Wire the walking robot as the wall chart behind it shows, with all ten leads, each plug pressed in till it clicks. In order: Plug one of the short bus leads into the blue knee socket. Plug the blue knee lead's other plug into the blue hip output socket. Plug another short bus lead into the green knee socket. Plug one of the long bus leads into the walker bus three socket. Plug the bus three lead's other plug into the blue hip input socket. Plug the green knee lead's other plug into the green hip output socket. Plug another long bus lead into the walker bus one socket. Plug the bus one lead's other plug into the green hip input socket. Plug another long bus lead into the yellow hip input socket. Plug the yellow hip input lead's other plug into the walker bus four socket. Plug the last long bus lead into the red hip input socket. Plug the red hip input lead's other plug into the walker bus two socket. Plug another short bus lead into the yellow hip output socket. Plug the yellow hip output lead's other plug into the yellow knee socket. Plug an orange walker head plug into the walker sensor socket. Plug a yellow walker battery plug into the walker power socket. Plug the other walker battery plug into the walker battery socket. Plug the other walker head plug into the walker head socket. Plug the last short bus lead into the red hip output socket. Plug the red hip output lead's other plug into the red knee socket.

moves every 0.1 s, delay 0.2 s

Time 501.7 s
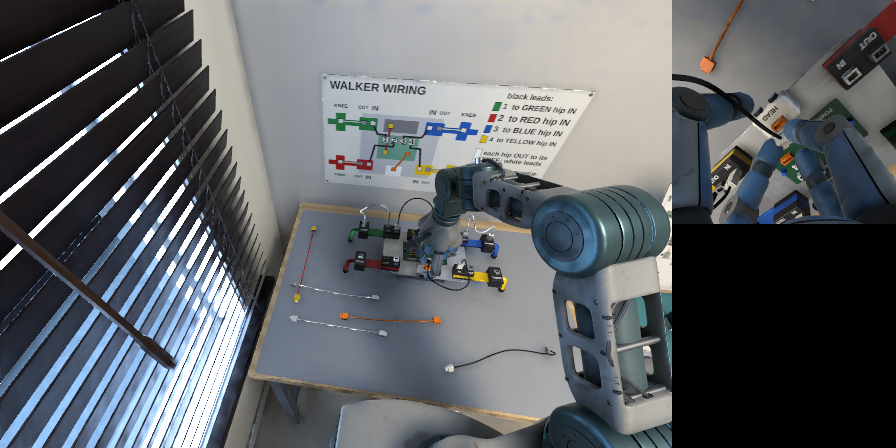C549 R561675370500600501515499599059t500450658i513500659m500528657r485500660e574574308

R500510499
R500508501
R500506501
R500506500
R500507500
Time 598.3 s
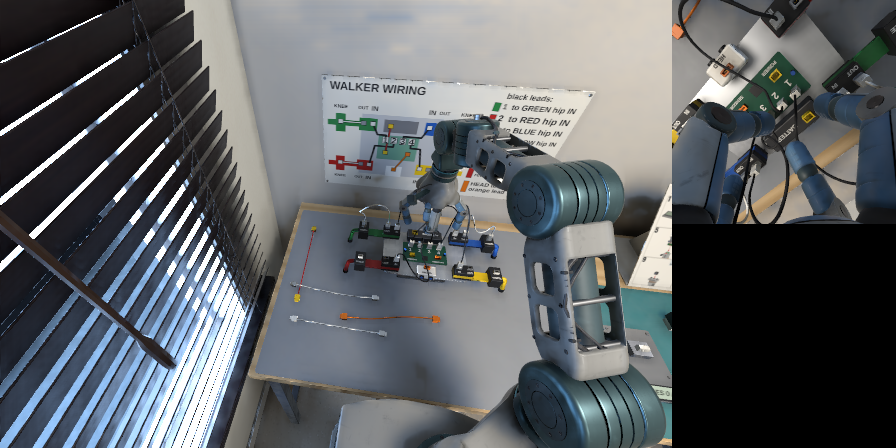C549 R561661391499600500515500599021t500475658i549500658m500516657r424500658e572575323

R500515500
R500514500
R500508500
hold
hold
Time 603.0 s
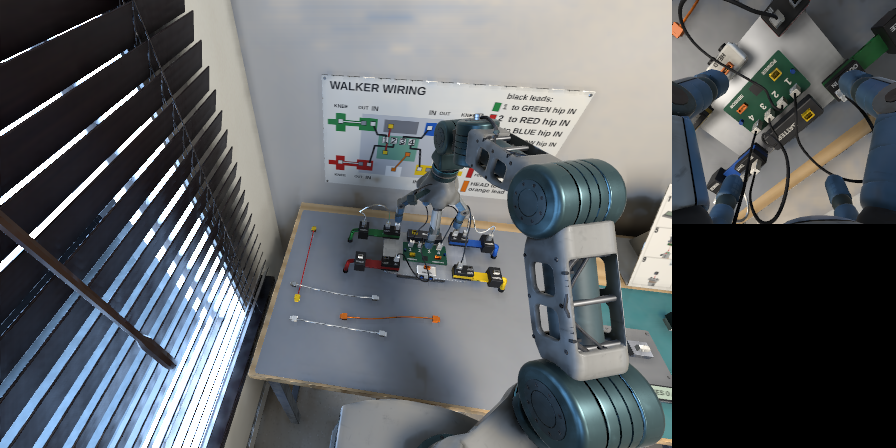C549 R561660391500600501515499599134t500424657i576500657m500576658r424500658e572574322

R500501500
R500506500
R500511500499500500500
R500514500
R500513500
R500508499
R500503500
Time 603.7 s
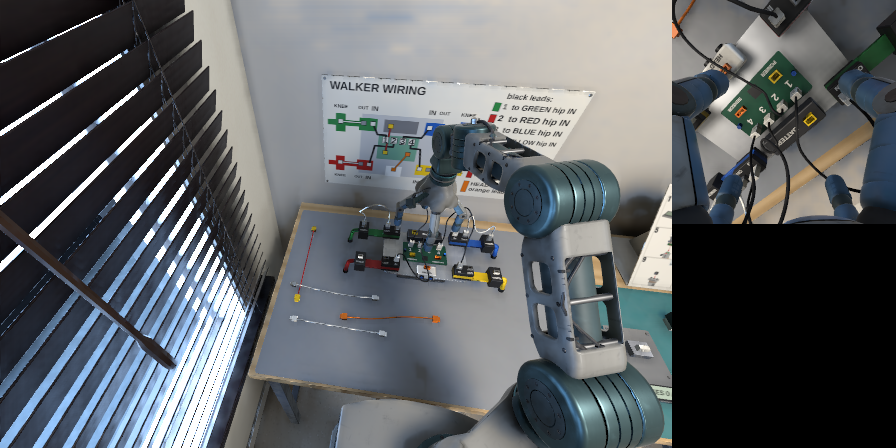C549 R561665391500600500515500599134t500424657i576500657m500576658r423500658e571576324

hold
hold
Rt500512500i490500501m500491501r509500501
Rt500527501i485500502m500485502r515500502
Rt500518503i488500502m500488502r513500502
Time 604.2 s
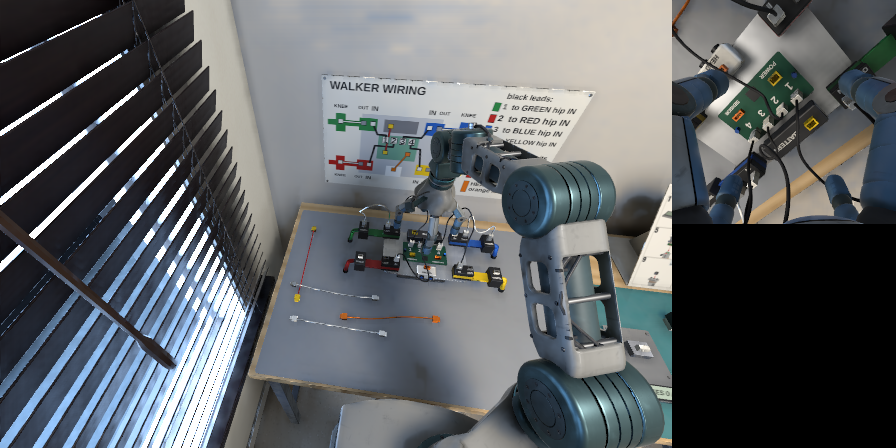C549 R561667391500600500515500599123t500430658i572500658m500573658r427500658e571576324

Rt500513503i490500502m500489502r511500502
Rt500513502i491500501m500490501r511500501
Rt500516501i490500501m500490501r511500501
Rt500517500i490500501m500490501r511500501
Rt500517499i491500501m500490501r510500501
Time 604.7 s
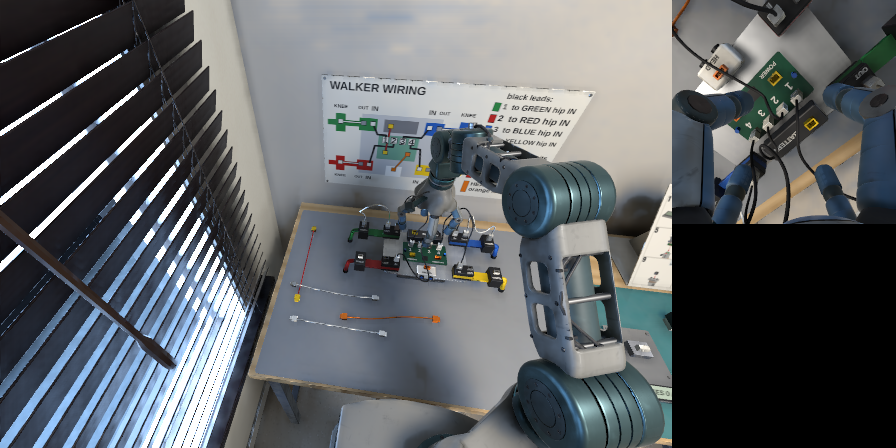C549 R561667391500600500515500599082t500456661i557500660m500557660r444500660e571576324

Rt500517498i491500501m500490501r510500501
Rt500516497i490500501m500490500r511500500
Ri490500500m500489500r511500499
Ri489500499m500489499r512500499
Rt500502499i489500499m500489499r511500499
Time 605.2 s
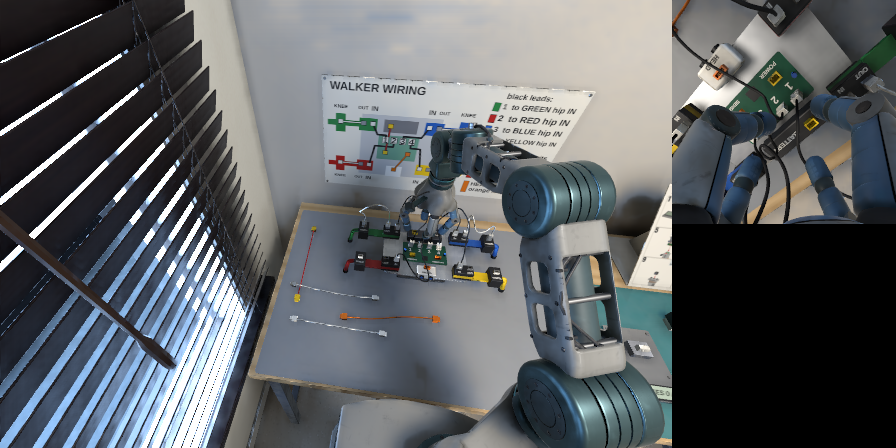C549 R561667391500600500515500599040t500481658i542500661m500540661r460500661e571576324

Ri489500499m500489499r511500499
Ri490500499m500490499r511500499
Ri490500498m500490498r511500498
Ri490500498m500489498r511500497
Ri490500498m500491498r509500497
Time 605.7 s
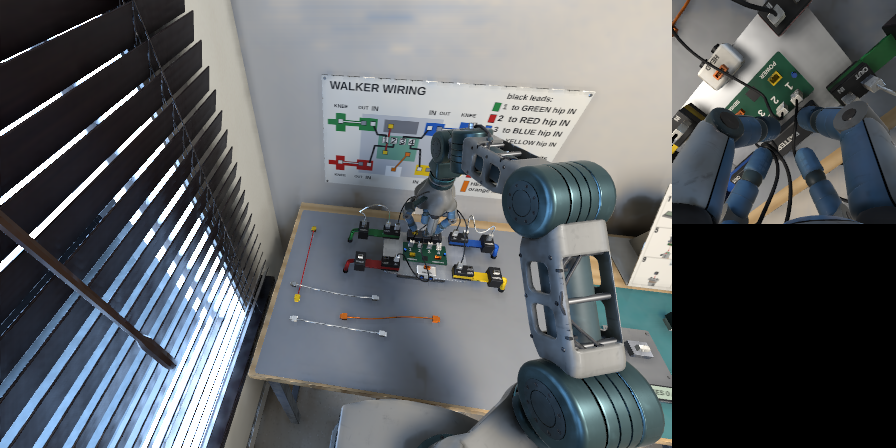C549 R561667391500600500515500599025t500482657i528500660m500527660r473500660e571576324

hold
hold
hold
Rr501500500
hold
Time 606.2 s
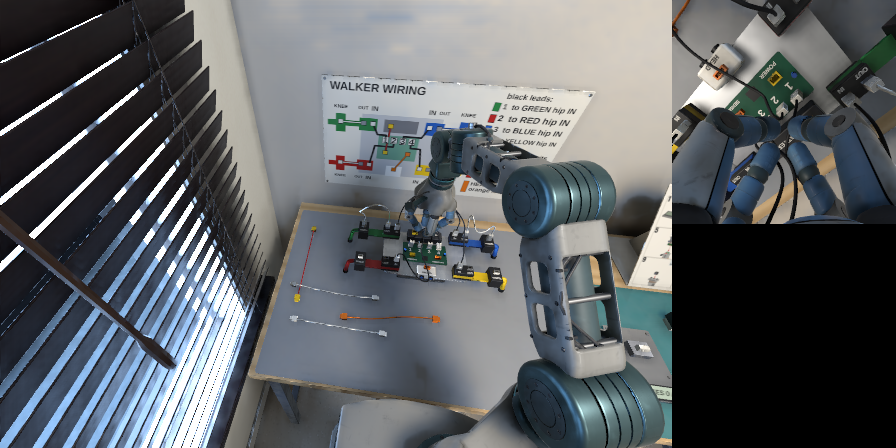C549 R561667391500600500515500599017t500482657i518500658m500518658r481500657e571576324

hold
R500499500
R500496500
R500494500
R500494500
R500495500
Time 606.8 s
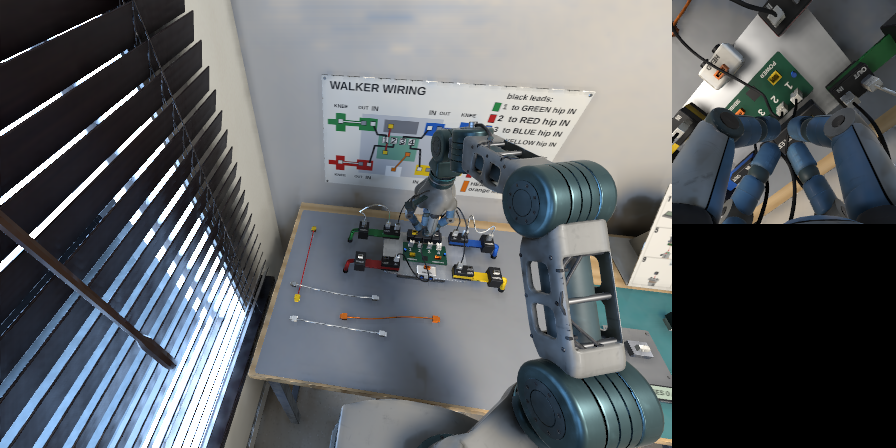C549 R561665391500600500515500599017t500482657i518500658m500518658r482500658e571576324

R500495500
R500494500
R500494500
R500494500
R500494500
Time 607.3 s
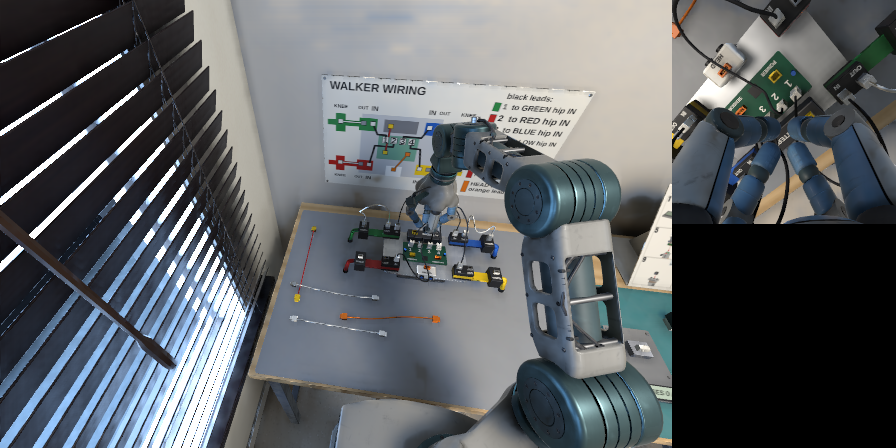C549 R561662391500600500515500599016t500482657i518500658m500518658r482500658e571575323

R500494500
R500494500
R501494500
R501494500
R500494500
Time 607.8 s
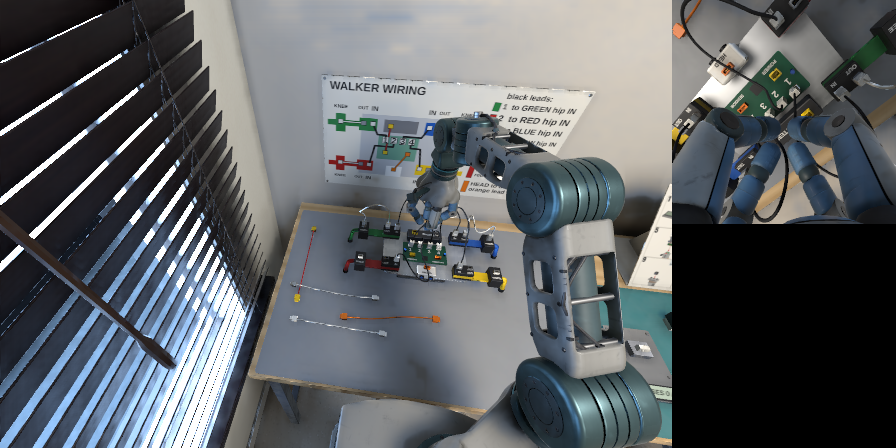C549 R561659391500600500515500599016t500482657i518500658m500518658r482500658e572574322

R500494500
R500494500
R500494500
R499494500
R499494500
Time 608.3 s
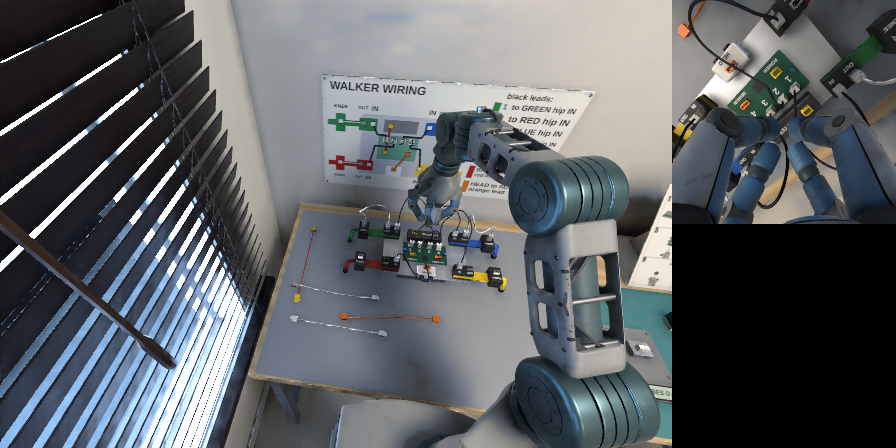C549 R561656391500600500515500599016t500482657i518500658m500518658r482500658e572573322

R500494500
R500495500
R500495500
R500494500
R500494500
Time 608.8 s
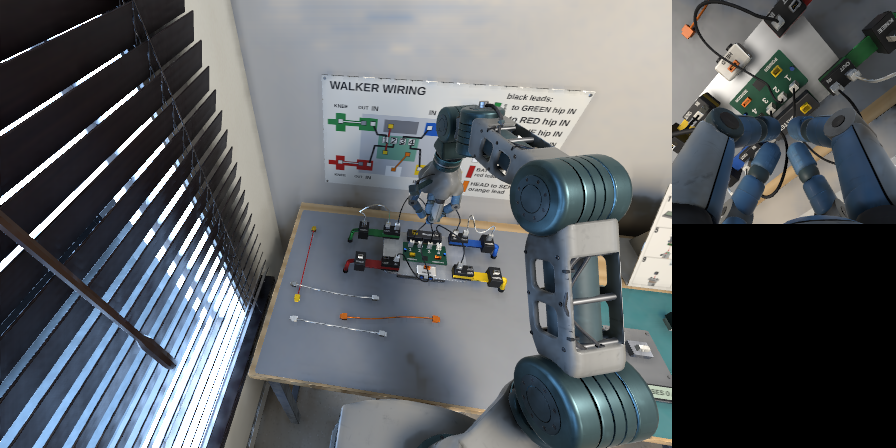C549 R561653391500600500515500599016t500482657i518500658m500518658r482500658e571572321

R500494500
R500494500
R500494500
R501494500
R500494500
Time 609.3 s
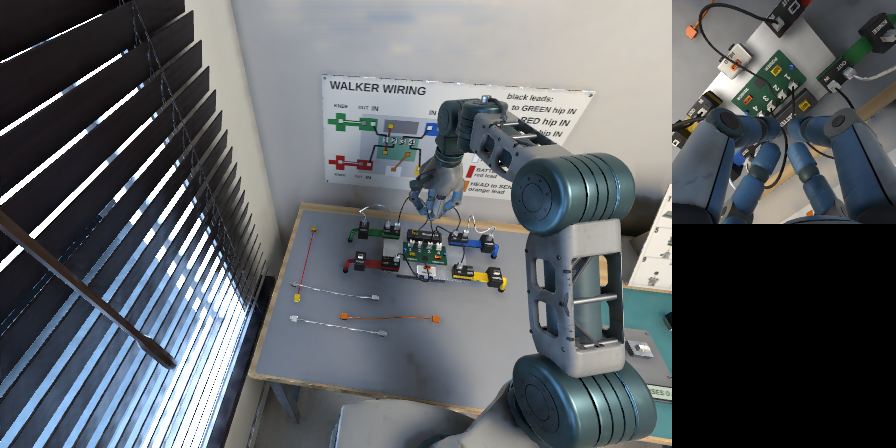C549 R561650391500600500515500599016t500482657i518500658m500518658r482500658e571571321

R500494500
R500494500
R500494500
R500494500
R499494500
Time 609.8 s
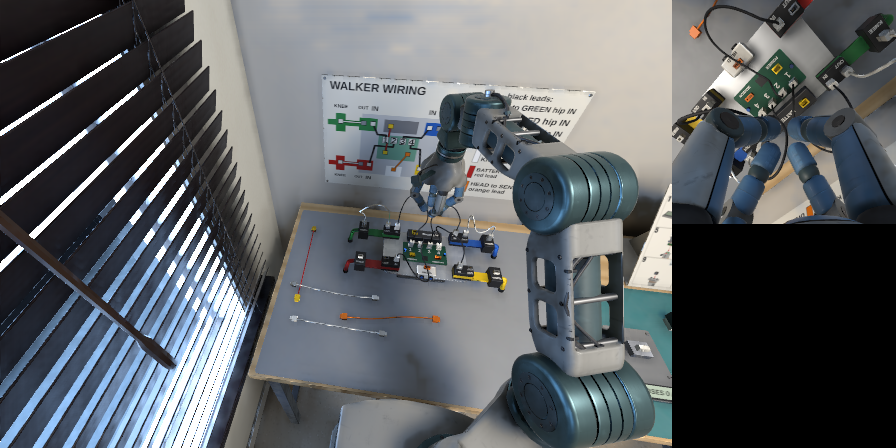C549 R561646391500600500515500599016t500482657i518500658m500518658r482500658e571570320

R500495500
R500495500
R500494500
R500494500
R500494500
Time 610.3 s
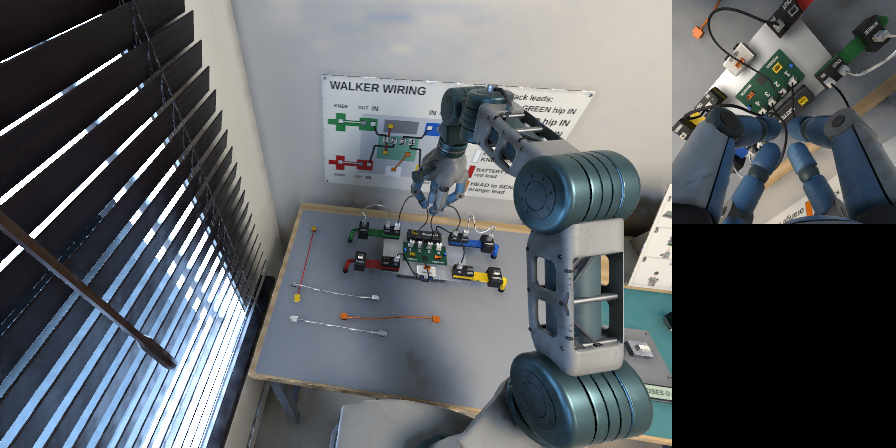C549 R561643391500600500515500599016t500482657i518500658m500518658r482500658e571569320

R500494501
R500494500
R500494500
R500495500
hold
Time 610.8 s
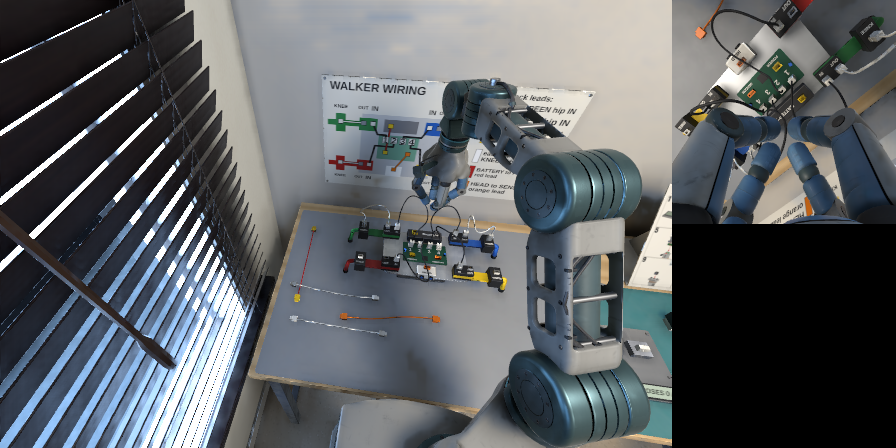C549 R561640391500600500515500599016t500482657i518500658m500518658r482500658e571569320

R500499500
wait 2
Rt500490499
Rt500488500
Rt500483503
Rt500479504
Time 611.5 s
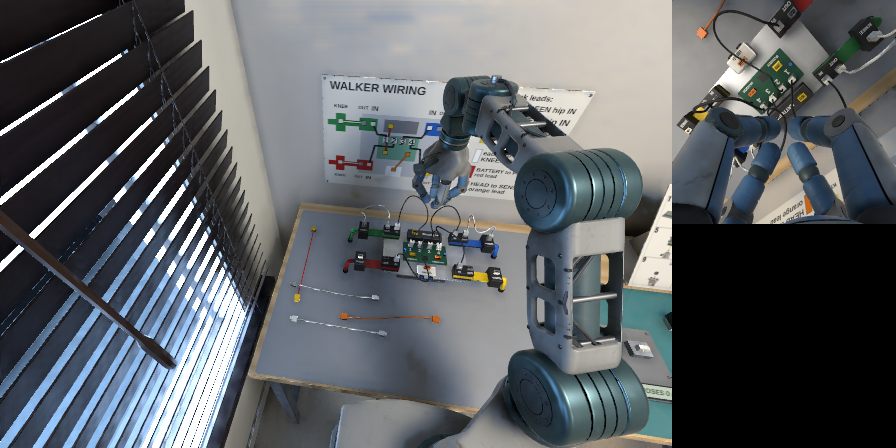C549 R561639391500600500515500599024t500475657i518500658m500518658r482500658e571569320

Rt500480503
Rt500482501
Rt500483499
Rt500484498
Rt500484497
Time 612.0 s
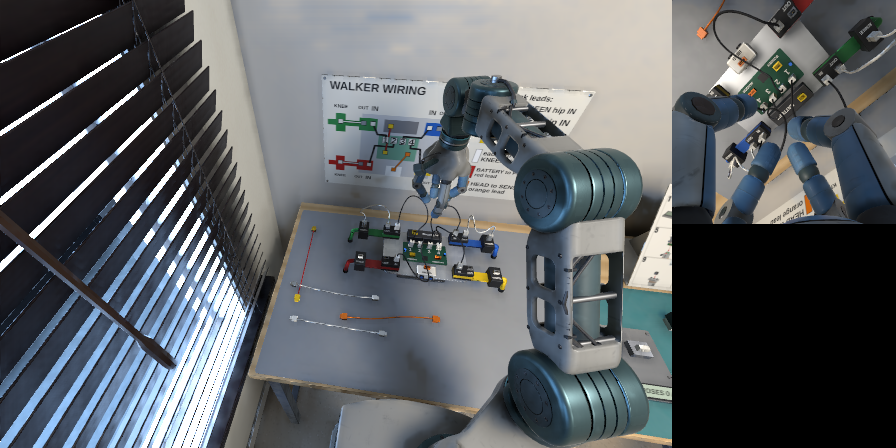C549 R561639391500600500515500599053t500446661i518500658m500518658r482500658e571569320

hold
hold
hold
R490500498500496500500
R479500495500491500500
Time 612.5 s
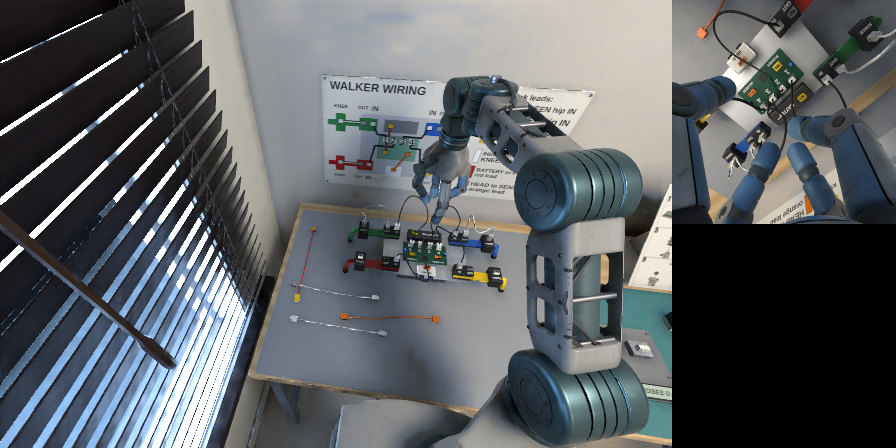C549 R561639391500600500515500599069t500430658i518500658m500518658r482500658e571569320

R466500492500486500500e488500497
R457500490500483500500e484500496
R452500488500481500500e481499496
R449500488500479500500
R448499488500479500500
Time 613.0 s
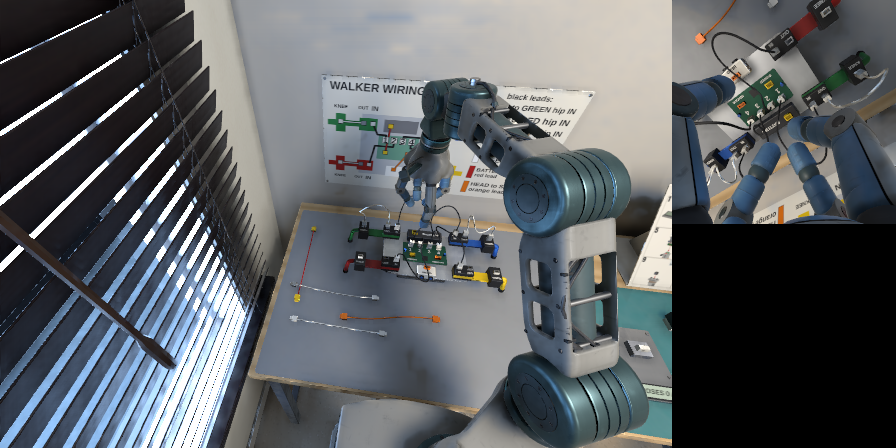C549 R545640388500600500492500600069t500430658i518500658m500518658r482500658e563568318

R448499488500479500500
R448500488500478500500
R449500488500478500500
R449503487500479500500
R450507488500479500500
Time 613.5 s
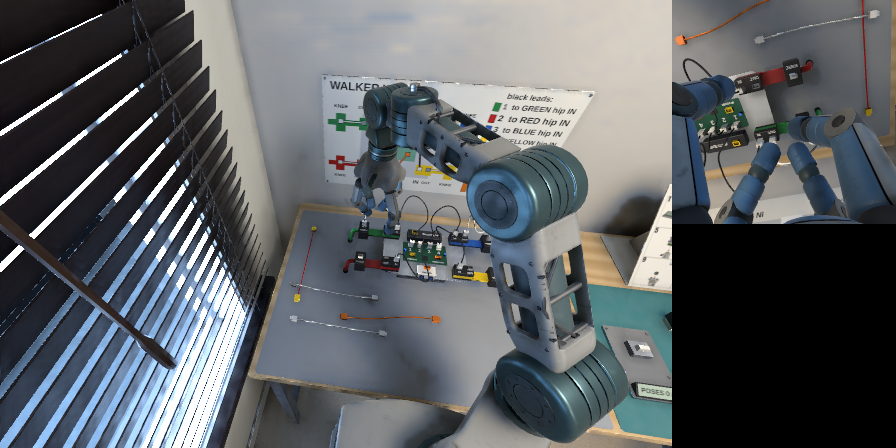C549 R518639381501600500454500589069t500430658i518500658m500518658r482500658e551568318

R453513489500479501500
R457519489499479501500e478512505
R461526489500479500500e477515504
R464531490500480500500
R465533490500480500500
